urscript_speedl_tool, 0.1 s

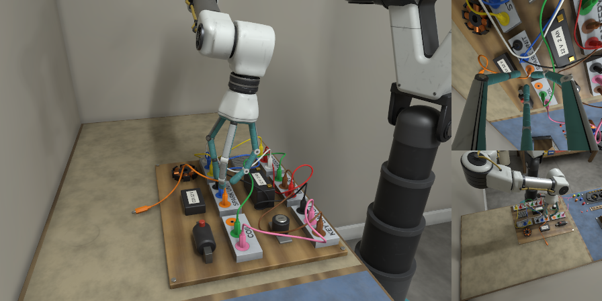R -1 391 646, -17 98 -5, 72 9 -68, 28, tips 0 -22 199, 15 9 199, -19 11 200. Base. Camera 474, 0 44 90, 100 0 0

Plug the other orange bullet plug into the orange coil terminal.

speedl(in_tool([-0.027, -0.040, -0.092, -0.26, 0.31, -0.98]), a=5)
rq_move(214)
set_thumb([0.000, 0.000, 0.000])
set_index([0.000, 0.000, 0.000])
set_middle([0.000, 0.000, 0.000])
set_base([0.000, 0.000, 0.00])
